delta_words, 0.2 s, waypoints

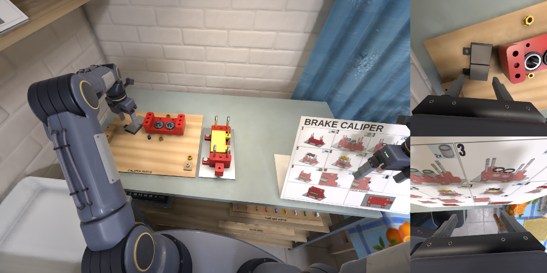R 494 470 240, 0 100 0, 100 0 -8, 100. L -338 573 568, 1 100 -1, 90 -1 -44, 65. Base. Head 12 50. Camera 1461, 0 77 64, 100 0 0

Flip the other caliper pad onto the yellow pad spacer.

R right 0 L down 11 tipaway 0 B500500500
